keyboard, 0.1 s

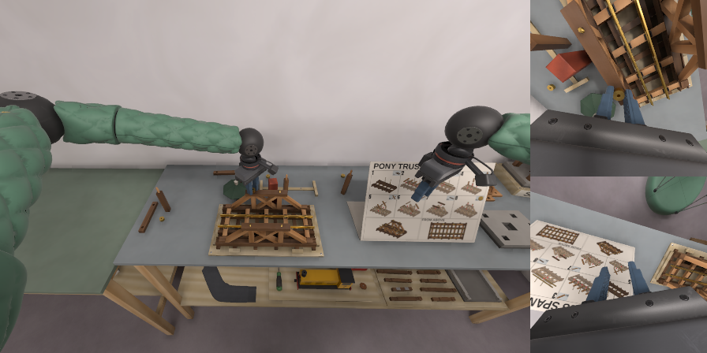R 436 436 388, 0 100 0, -89 0 -46, 34. L -48 571 534, 0 100 0, -67 0 -75, 19. Base. Head 1 43. Camera 1598, 0 69 73, 100 0 0

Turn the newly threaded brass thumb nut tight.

L> e11 x19
